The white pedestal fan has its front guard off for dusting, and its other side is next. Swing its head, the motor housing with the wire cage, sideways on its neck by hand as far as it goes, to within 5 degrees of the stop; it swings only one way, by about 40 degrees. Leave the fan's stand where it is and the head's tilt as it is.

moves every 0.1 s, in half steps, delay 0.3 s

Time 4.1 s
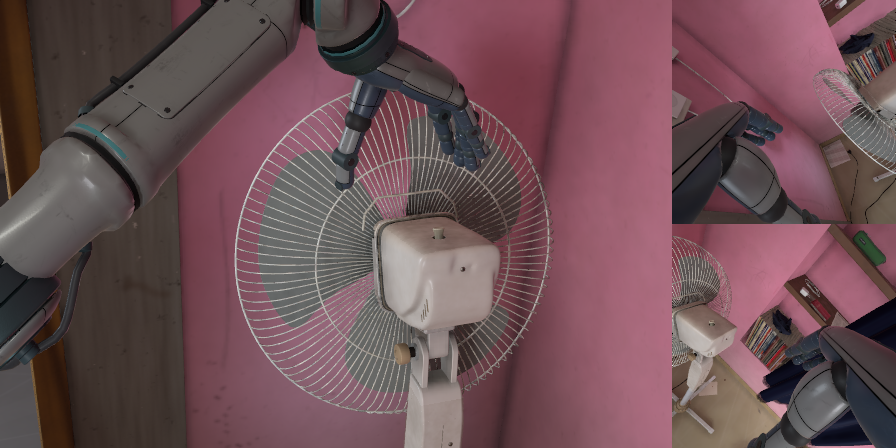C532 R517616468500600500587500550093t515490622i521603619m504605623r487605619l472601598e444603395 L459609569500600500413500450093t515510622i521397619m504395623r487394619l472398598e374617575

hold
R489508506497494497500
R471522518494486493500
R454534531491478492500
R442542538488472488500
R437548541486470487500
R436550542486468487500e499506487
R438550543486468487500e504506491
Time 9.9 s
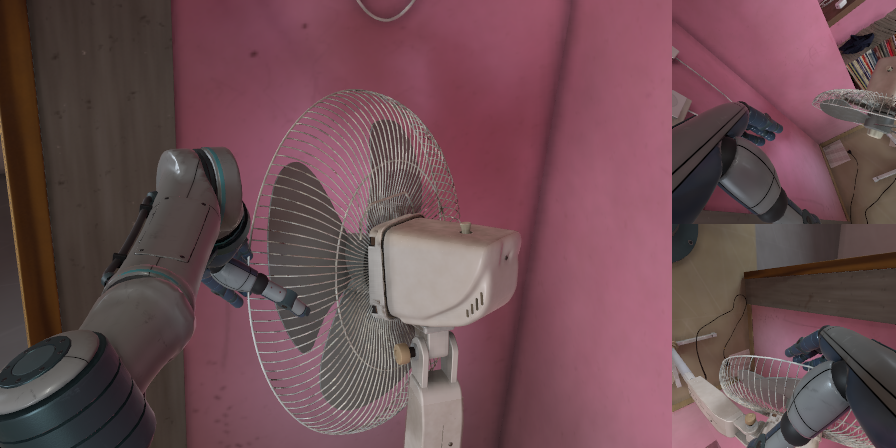C532 R486677496567573515441541569093t515490622i521603619m504605623r487605619l472602598e459624390 L459609569500600500413500450093t515510622i521397619m504395623r487394619l472398598e374617575

hold
hold
R500500500r500494502l499498501
R489502500
R472500495e496496494
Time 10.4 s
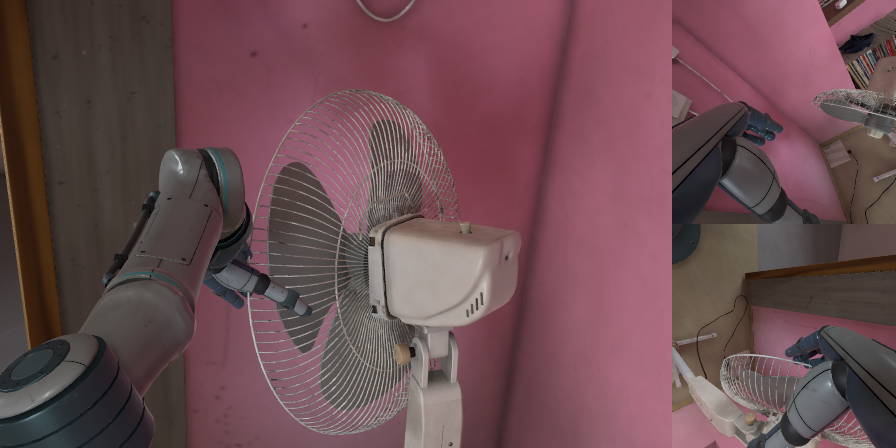C532 R486676496567572515440541569093t515490622i521603619m504606623r487608619l471603598e459624390 L459609569500600500413500450093t515510622i521397619m504395623r487394619l472398598e374617575

R452492484l501499501e488494482
R436484471r500502499l501501500e478492469
R424478459r500503499e470492459
R426478460499502502500e468492458
R433480463e471494466
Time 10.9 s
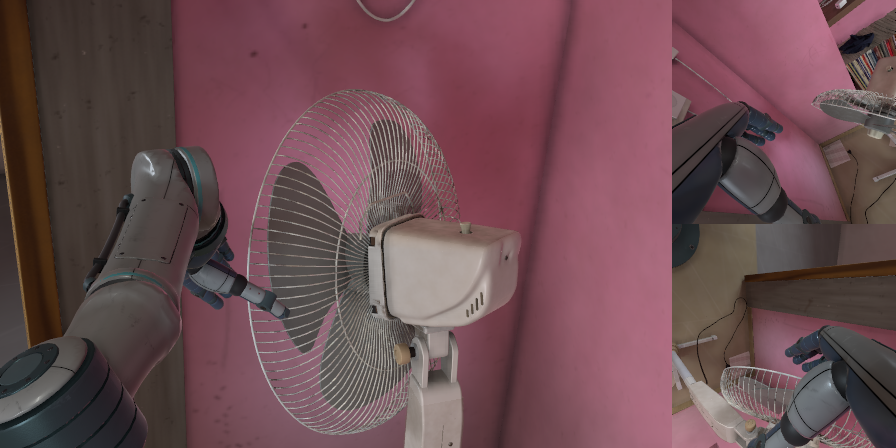C532 R477675493567572515441541569093t515490622i521603619m504605623r487603620l471601599e456622385 L459609569500600500413500450093t515510622i521397619m504395623r487394619l472398598e373617575

R456488475
R482496490
hold
hold
hold
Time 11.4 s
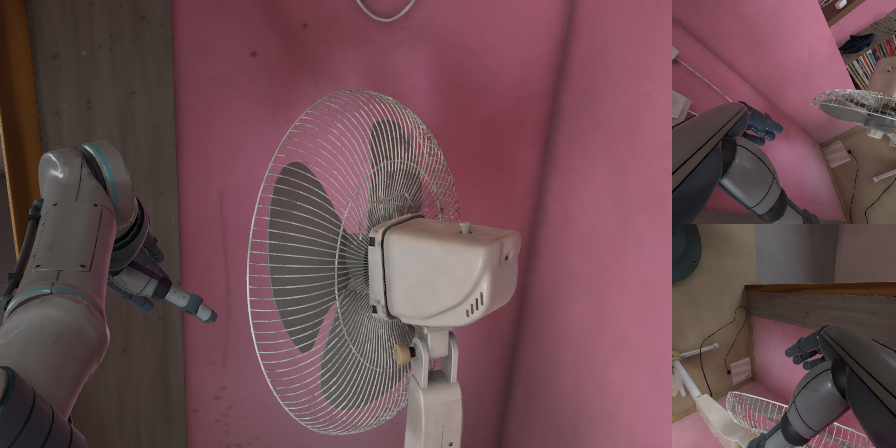C532 R462671485567573515441541570093t515490622i521603619m504605623r487605620l472602598e450621378 L459609569500600500413500450093t515510622i521397619m504395623r487394619l472398598e373617575

hold
hold
hold
hold
hold
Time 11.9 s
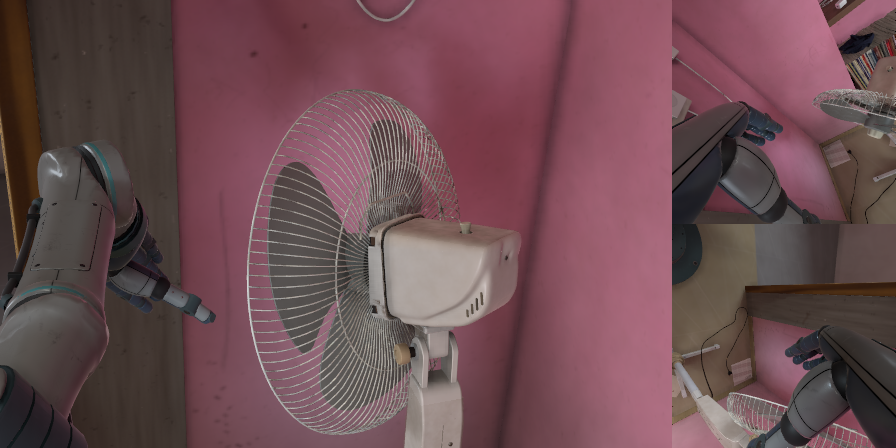C532 R463671485567573514441541570093t515490622i521603619m504605623r487605620l472602598e450621378 L459609569500600500413500450093t515510622i521397619m504395623r487394619l472398598e373617575

hold
hold
hold
hold
hold
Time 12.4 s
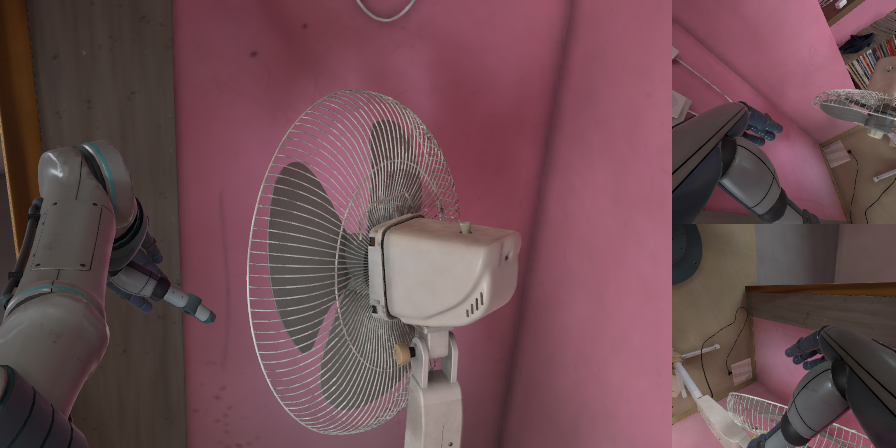C532 R463671485567573514441541570093t515490622i521603619m504605623r487605620l472602598e450621378 L459609569500600500413500450093t515510622i521397619m504395623r487394619l472398598e373617575

done
